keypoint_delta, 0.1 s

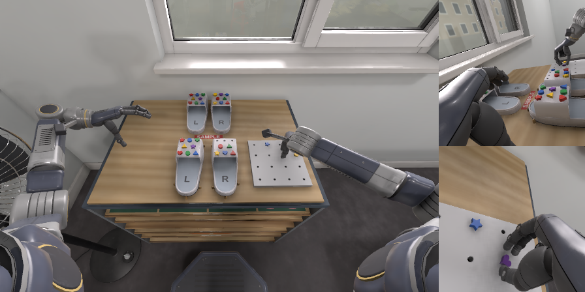R 261 575 416, 1 100 2, 39 -2 92, 22, tips 15 28 124, 24 65 126, 6 65 125, -10 40 66, -21 39 59. L -298 466 433, 65 76 -8, -67 52 -52, 96, tips 15 23 117, 21 -116 118, 4 -117 119, -12 -117 115, -28 -114 95. Base. Head 0 52. Camera 622, 0 79 61, 100 0 0

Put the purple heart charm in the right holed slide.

R500506500498499496501499504t501500500i500500499m500500500r500500500l499500500 L500500500503498502497502497t500500500i500499499m500500500r500500500l500500500 B500500500
